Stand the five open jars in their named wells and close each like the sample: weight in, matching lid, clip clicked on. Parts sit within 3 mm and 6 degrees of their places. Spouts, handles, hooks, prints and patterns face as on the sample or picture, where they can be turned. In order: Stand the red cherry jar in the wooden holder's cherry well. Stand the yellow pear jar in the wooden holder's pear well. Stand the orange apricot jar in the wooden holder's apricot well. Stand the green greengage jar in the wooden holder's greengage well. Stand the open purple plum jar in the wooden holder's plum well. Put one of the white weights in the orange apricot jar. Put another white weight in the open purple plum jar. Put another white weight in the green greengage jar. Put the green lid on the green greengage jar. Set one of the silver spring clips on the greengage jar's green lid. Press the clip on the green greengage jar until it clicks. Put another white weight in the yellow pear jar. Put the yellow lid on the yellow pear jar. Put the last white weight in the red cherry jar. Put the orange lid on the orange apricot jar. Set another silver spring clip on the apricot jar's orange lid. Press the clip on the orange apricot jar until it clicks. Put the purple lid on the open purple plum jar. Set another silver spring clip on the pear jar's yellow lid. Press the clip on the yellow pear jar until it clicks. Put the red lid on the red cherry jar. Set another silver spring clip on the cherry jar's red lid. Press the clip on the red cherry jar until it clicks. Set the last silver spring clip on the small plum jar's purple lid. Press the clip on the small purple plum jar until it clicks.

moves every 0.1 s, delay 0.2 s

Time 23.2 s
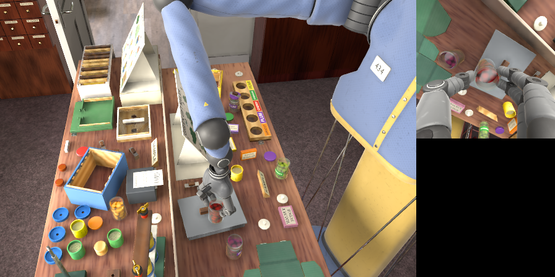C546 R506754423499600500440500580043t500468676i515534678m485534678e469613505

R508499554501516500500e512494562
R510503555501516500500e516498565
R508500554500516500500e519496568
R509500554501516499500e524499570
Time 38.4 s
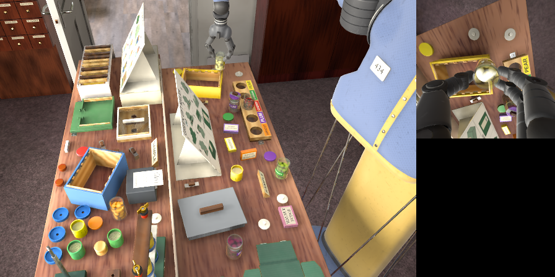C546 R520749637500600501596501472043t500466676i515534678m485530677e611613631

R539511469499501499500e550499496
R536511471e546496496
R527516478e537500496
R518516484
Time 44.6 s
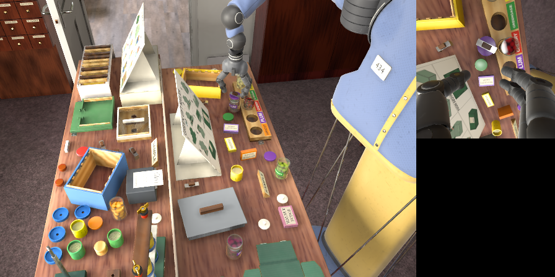C546 R528751564501600504597500476064t500456677i515542678m485542678e583619629

R486495445500497500500e471504493
R486493445500497500500
R485493445499497500500
R486494445499497500500
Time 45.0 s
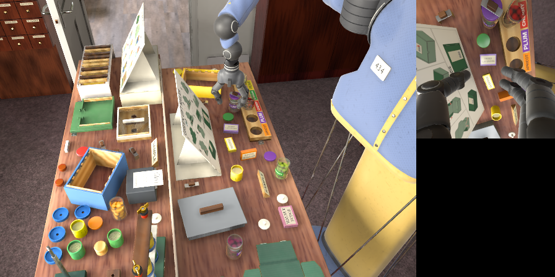C546 R522747542501600504598500481064t500456677i515542678m485542678e557620621

R486494445499497500500
R486494446499497500500
R486494445499496500500
R486494445e463498473
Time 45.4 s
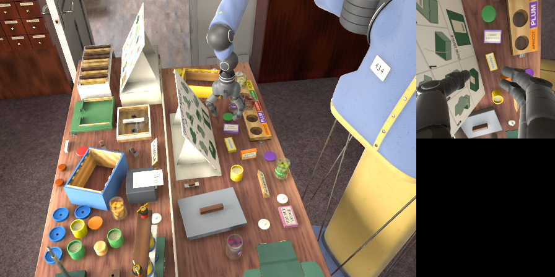C546 R516744519501600503599500485064t500456677i515542678m485542678e531622608

R486494445500497500500e462495470
R485493445499497500500e466494467
R485494445499496500500e469497468
R484495445499497500500e469492465
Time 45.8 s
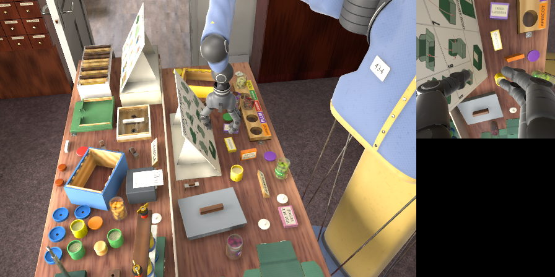C546 R510741496501600503599500490064t500456677i515542678m485542678e508621589

R481497447499497500500
R477500449500497500500
R473505451500497500500
R469509453499497500500
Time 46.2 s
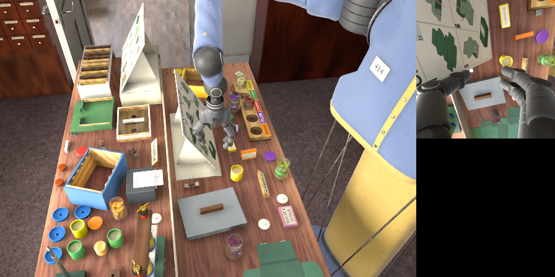C546 R502738474501600502600500494064t500456677i515542678m485542678e491620567

R464511457499497500500
R461512461499497501500
R457513465499497501500e489487476
R454513469499496501500e491486479
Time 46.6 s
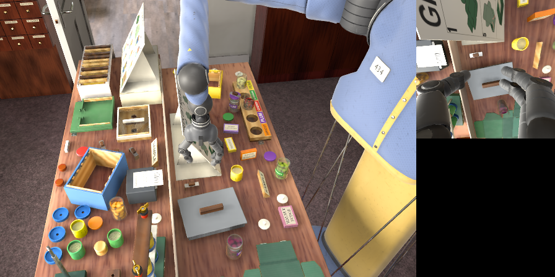C546 R488742455501600502600499499064t500456677i515542678m485542678e481623550

R451512474
R450513480500497501500
R446512484499497501500e498496494
R446513486499497501500
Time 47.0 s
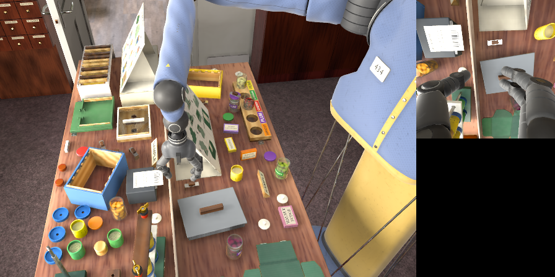C546 R469747443501600501600499503064t500456677i515542678m485542678e476622536

R445513489500498501500
R446513489500498501500
R445512490
R445513491500499501500e498497490
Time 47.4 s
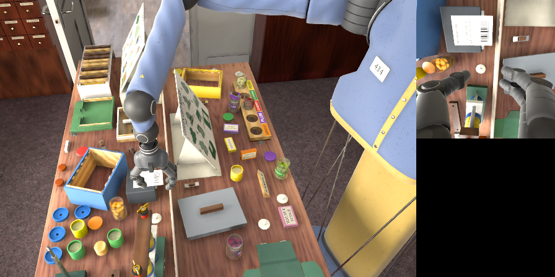C546 R446751438501600501600499507064t500456677i515542678m485542678e473624526

R446514491500499501500
R448515492
R460518493
R471519495
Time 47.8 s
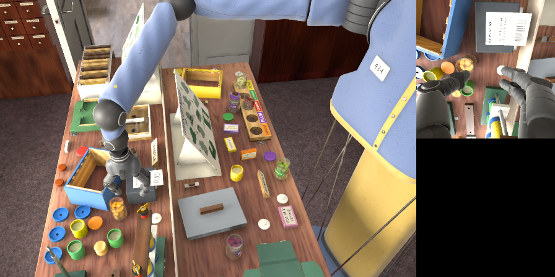C546 R423756435501600500600499509064t500456677i515542678m485542678e470627512

R482517497
R491512499
hold
R498504500
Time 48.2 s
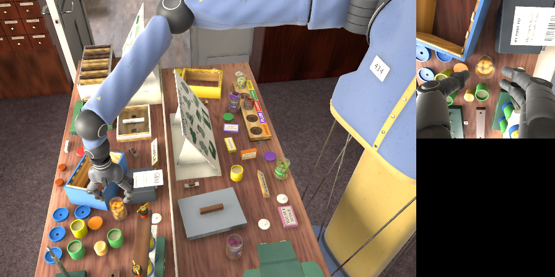C546 R413762433501600500600499509064t500456677i515542678m485542678e469631506

hold
hold
hold
R499502498500499500500
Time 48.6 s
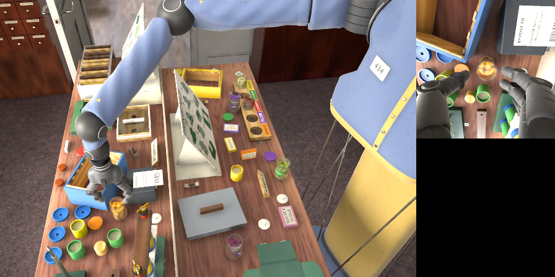C546 R412763433500600500600500509064t500456677i515542678m485542678e470631506

R499503499
R499506499500500500500
R500510499
R500516498
R499521499
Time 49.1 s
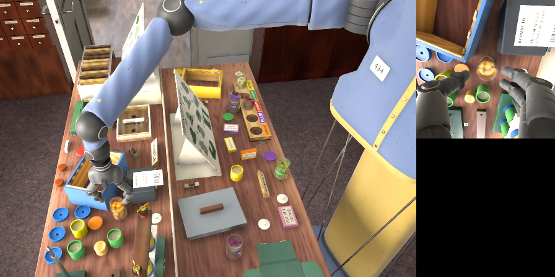C546 R413764433500600500600500509064t500456677i515542678m485542678e470632506

R499522499
R499518499
R498512499
R498508499
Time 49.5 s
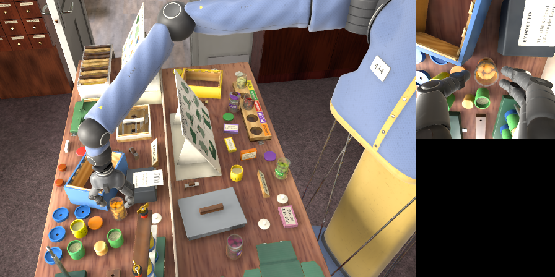C546 R413771433500600500600500509064t500456677i515542678m485542678e470637504

hold
hold
Rt500505500i500496500m500496500
Ri500495500m500495500
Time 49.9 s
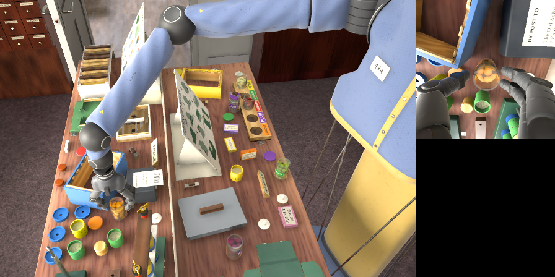C546 R413773433500600500600500509064t500456677i515542678m485542678e470638503

Rt500505500i500495500m500495500
Rt500506500i500495500m500495500
Rt500506500i500495500m500495500
Rt500506500i500495500m500495500
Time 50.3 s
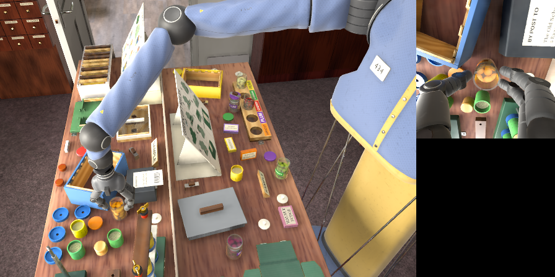C546 R413773433500600500600500509054t500461677i515538678m485538678e470638503

Rt500502500i500495500m500495500
Rt500502499i500499500m500499500
Rt500512496i500492498m500493498
Rt500523493i500485496m500485496
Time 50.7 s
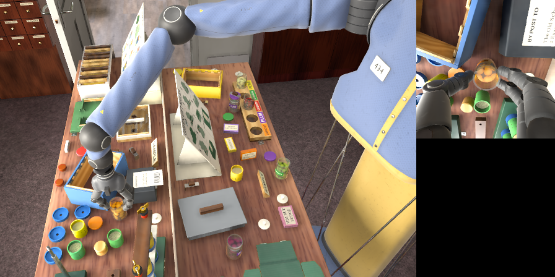C546 R413773433500600500600500509047t500464677i515534678m485533678e470638503

Rt500529490i500479494m500479494
Ri500479494
Ri500478493m500478493
hold
Rm500478494
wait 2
R499503499
R499504499
hold
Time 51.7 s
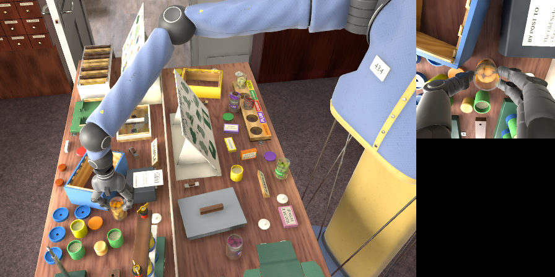C546 R413774433500600500600500509043t500467676i515534678m485532678e470638503

hold
R499498499
R499491499
R503479500e499473529
R509469501
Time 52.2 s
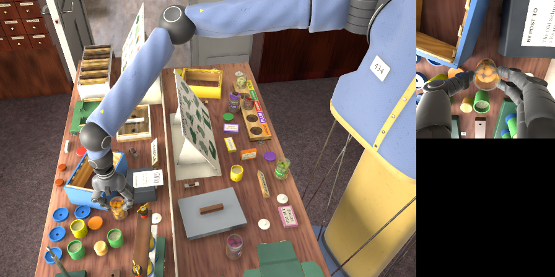C546 R413772433500600500600500509043t500467676i515534678m485532678e470637504

R524466503500504500500
R537470504500509500500
R544478507500514499500
R543485506500517499500
